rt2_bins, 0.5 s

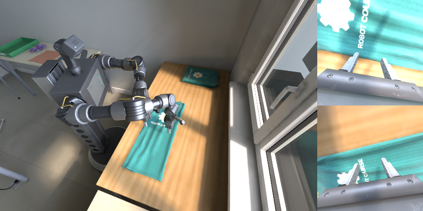R 628 -174 74, 0 0 -100, -35 -93 0, 65. L 460 -111 73, 0 0 -100, -36 -93 0, 64. Base. Camera 569 -744 963, -2 66 -75, 100 -1 -3

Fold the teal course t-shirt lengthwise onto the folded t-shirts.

0 128 127 118 128 128 128 105 128 127 119 128 128 128 106 128 128 128
